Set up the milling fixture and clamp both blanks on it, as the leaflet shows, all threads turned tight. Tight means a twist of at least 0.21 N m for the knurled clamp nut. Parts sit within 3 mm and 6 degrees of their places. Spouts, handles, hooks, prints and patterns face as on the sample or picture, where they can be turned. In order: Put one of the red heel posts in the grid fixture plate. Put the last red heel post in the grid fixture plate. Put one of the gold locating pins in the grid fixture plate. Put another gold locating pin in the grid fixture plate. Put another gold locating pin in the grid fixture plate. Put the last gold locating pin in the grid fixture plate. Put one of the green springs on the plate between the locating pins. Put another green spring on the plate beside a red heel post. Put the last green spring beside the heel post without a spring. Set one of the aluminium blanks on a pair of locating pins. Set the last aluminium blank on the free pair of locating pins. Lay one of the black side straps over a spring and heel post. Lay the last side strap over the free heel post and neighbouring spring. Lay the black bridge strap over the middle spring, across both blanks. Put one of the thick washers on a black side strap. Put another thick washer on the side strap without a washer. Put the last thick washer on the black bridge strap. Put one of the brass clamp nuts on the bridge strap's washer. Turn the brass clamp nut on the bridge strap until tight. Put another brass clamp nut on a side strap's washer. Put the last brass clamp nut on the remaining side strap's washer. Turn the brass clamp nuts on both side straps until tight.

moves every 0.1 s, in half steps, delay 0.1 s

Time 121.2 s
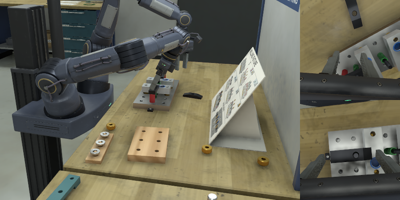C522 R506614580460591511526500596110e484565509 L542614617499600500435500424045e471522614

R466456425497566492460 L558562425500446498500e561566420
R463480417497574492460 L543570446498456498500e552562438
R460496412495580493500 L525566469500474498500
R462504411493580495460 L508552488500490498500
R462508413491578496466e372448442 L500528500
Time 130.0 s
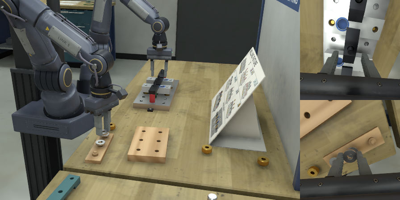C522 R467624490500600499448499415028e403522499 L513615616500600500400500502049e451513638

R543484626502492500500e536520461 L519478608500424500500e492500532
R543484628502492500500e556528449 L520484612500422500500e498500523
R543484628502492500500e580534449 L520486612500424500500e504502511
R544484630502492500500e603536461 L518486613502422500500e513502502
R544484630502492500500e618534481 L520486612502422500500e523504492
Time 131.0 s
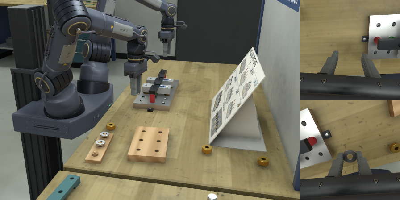C522 R490616557499600500460500408028e453536496 L524607675500600500482500402049e464516640

R541484629500492498500e595524589 L518504600500432500500
R542482631500492498500e587524598 L514516577500450500500
R542482631502490498500e576526606 L507526552500468500500
R541482627502490500500e562528609 L502518522
R541484625502492500500e551530615
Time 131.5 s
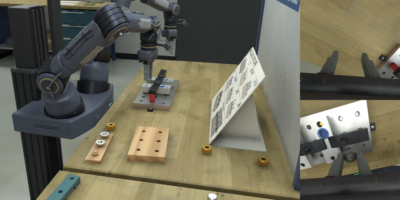C522 R502612591499600500467499405028e474543522 L528611695500600499527499404049e478523642

R541484627502492498500e543534624 L498498498
R543484626502492498500e529536629 L498498498502500500500
R541492617502492498500e518540625
R535500605502494498500e509542618
R526514579502496498500
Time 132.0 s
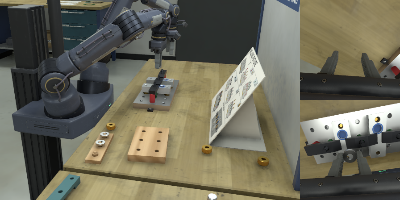C522 R513609623499600500474499403028e481553555 L528611695500600500528500404049e478523641

R517524550502496498500
R508518523
R503506506
R500498498500500500500
hold
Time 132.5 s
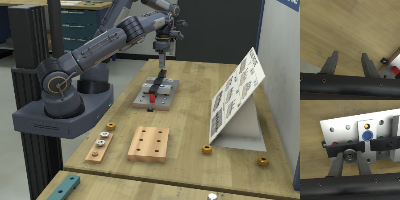C522 R516613633500600500476500403028e481557563 L528611695500600500528500404049e478523641

hold
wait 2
R497496496 L497496496
R497496494 L495496495
L495496497
hold
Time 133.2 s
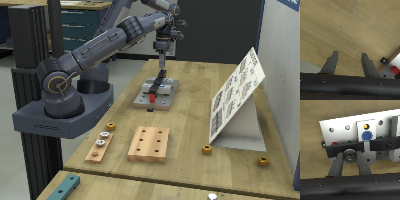C522 R516613633500600500476500403028e482556562 L528611694500600500528500404049e477523641

hold
hold
R498506498
R498514498
R498520498
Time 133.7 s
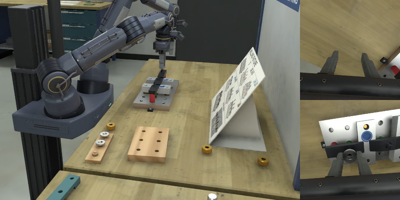C522 R516614633500600500476500403028e482557562 L528611695500600500528500404049e477523641

R498518498
R498520498
R498522498
R498518498
R498510498
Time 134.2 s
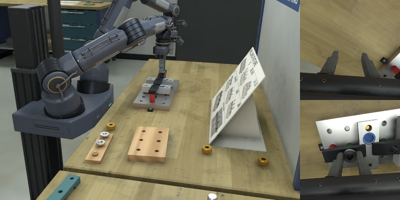C522 R516620633500600500476500403028e483559562 L528611695500600500528500404049e477523641

hold
hold
hold
R498498498500500500513
hold
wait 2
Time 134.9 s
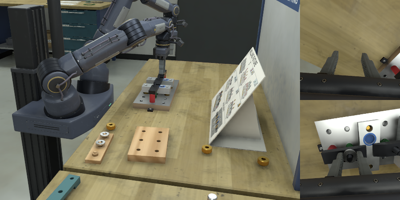C522 R516620633500600500476500403041e483559562 L528611695500600500528500404049e477523641

hold
hold
R497486492
R493462483
R482448457500502500506e496468454
R467454419500506500500e496456411
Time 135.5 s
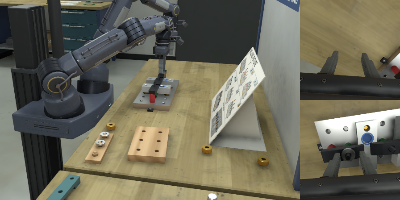C522 R515616630500600500476500403041e482555557 L528611695500600500528500404049e477523641

R457474388500508500500e491452380
R453490374500508500500e481456369
R450502371500508500500e469462373
R450508371500510502500e460466377
R450510371500510502500e448468381
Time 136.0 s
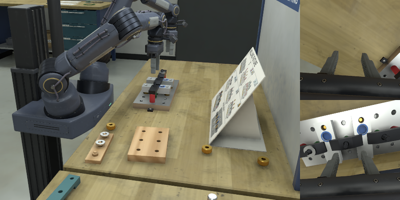C522 R505612601501600500469500405047e476543525 L528611695500600500527500404049e478523641

R450510371500508502500e437470387
R450512371500508500500e426474393
R451510373498508500500e416476403
R451510373498508502500e403476412
R450510369500508502500e389474423
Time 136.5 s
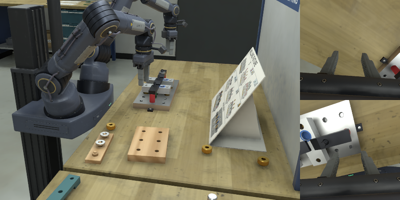C522 R492615568500600500462500408047e455536498 L528611695500600500527500404049e478523641

R452510370500510500500e379474436
R453510372500510500500e372474456
R453510374498508500500e370472479
R453510374498508500500e374468502
R453510374498508502500e381456538
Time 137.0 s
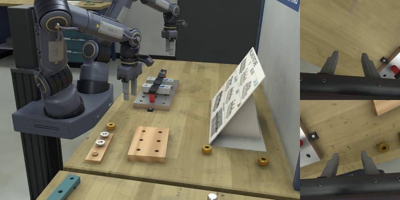C522 R480618534501600500455500411047e421528489 L528611694500600500528500404049e478523641

R453510372500510502500e397448573
R453510372500510500500
R451512373498508500500
R453516376498506500500
R454522382500508500500
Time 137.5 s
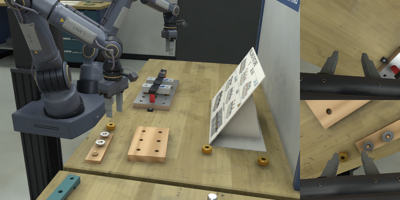C522 R468621501500600500447500415047e404518507 L528611695500600500528500404049e478523641

R462528401500506500500
R471534432498504500500
R485532462
R493518485
hold
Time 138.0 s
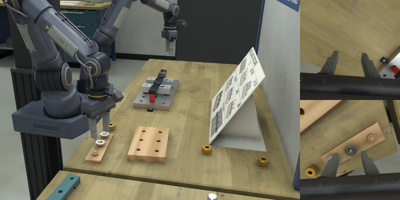C522 R461629483500600501444500417047e403521500 L528610694500600500528500404049e478523641

hold
hold
hold
hold
R498498502
hold
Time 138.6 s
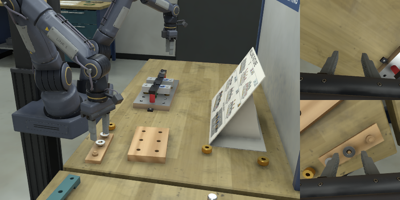C522 R461629483500600500444500417047e403521501 L528610694500600500528500404049e478523641

hold
hold
R498514500
R498526502
R498530502
R498522500500500500471e499518472
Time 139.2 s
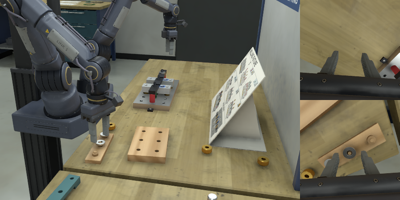C522 R461632483500600500444500417047e404523496 L528610694500600500528500404049e478523641

R498514500e496512480
R498506500
hold
R498500500
hold
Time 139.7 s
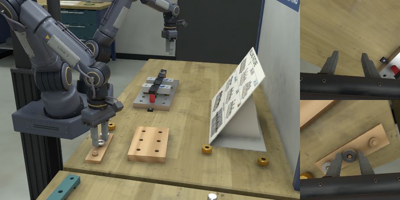C522 R461635483500600500444500417029e403525494 L528610694500600500528500404049e478523641

hold
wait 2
R498476498
R501454506
R521446551500496500500
R542452598500490500500
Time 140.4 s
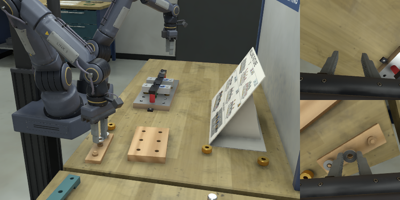C522 R462629484500600500444500417028e403521501 L528610694500600500528500404049e478523641

R553460623500486500500
R552470621500488500500e522518462
R552474621502488500500e541532436
R552476617502488500500
R552476619502488500500
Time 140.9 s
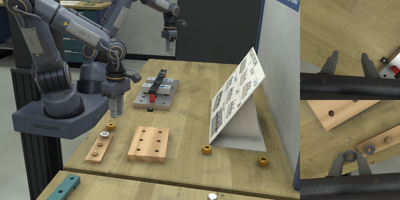C522 R476620514500600499454499411028e412525493 L528610694500600500528500404049e478523641

R552478619502488500500
R550476619502488500500e617534485
R550476619500488498500e621532507
R550476617500488498500e619530527
R552476621502488500500e616528546
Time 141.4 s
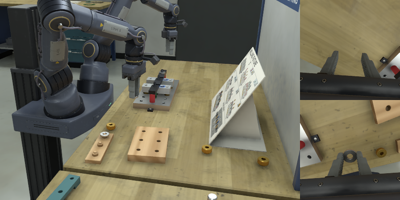C522 R489614545500600499463499407028e443533491 L528611694500600500527500404049e478523641

R550476619502488500500e608526560
R550478619500488498500e601524573
R547486612500490498500e587524578
R542496598502490498500e572526574
R532512574502492498500
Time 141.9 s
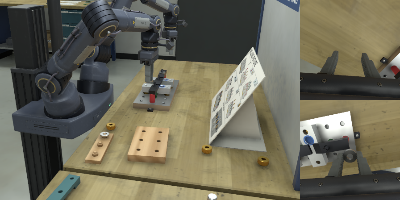C522 R503610576499600499473499404028e468540510 L528611695500600500528500404049e478523641

R518520545
R508516521
hold
hold
hold
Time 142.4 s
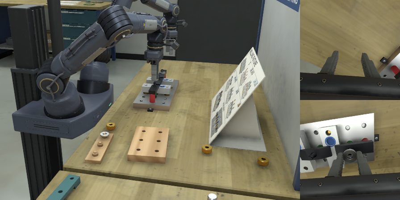C522 R507613585500600500475500403028e472542515 L528611695500600500528500404049e478523641

hold
hold
R497498496
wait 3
R498508498
R498516498
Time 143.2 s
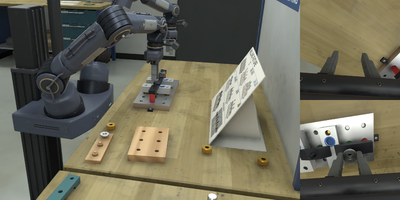C522 R507613584500600500475500403028e472542515 L528611695500600500528500404049e478523641

R498518498
R498516498
R498520498
R497522496
R497516496
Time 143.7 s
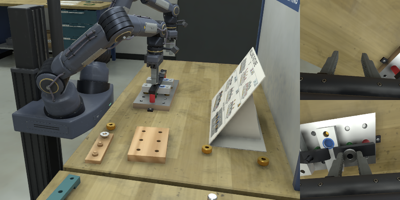C522 R507618584500600500475500403028e473544515 L528611695500600500528500404049e478523641

R497510496
hold
hold
hold
R497500496500500500513
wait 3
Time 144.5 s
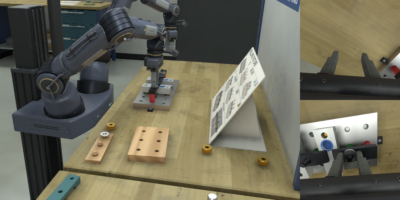C522 R507620584500600501475501403028e474544515 L528611695500600500528500404049e478523641

hold
hold
R495486495 L498498498
R492462487e486490488
R479450463500504500506e467478465
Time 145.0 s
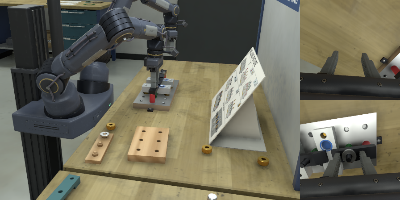C522 R506619583500600500475500403041e472543514 L528611695500600500528500404049e478523641

R463458427500508500500e440468440
R447478398500512500500e417464422
R441498385500514500500e404468418
R440508383500514500500e395470425
R440514381500514500500e387472437
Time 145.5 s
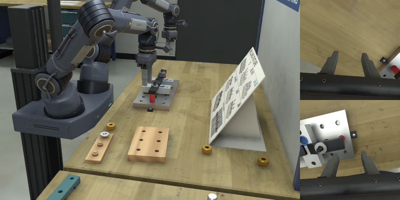C522 R495612561501600500467501406047e450535495 L528611694500600500528500404049e478523641

R440518383500512502500e382472454
R438518381498512502500e373470474
R439516385498514500500e372466499
R441516385500514500500
R440518381500514502500
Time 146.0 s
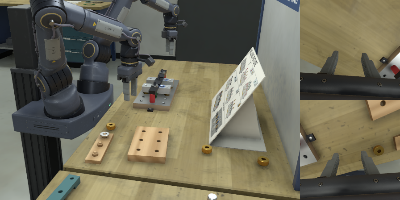C522 R480617531501600500456501410047e417526492 L528611694500600500528500404049e478523641

R441520385498514502500
R441524387498514500500
R445528396498512500500
R454534415500508500500
R470536444500506500500
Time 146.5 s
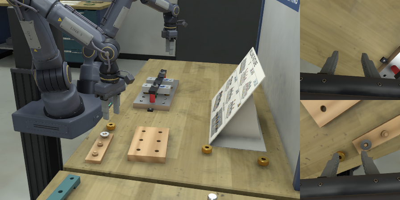C522 R466624503500600500446500416047e404517508 L528611695500600500528500404049e478523641

R482530469
R492514489
hold
hold
hold
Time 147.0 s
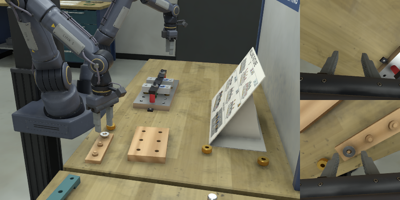C522 R463629497500600500444500417047e404519505 L528611694500600500528500404049e478523641

hold
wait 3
R498514500
R498528500
R498530500
R500522502500500500471e503520461
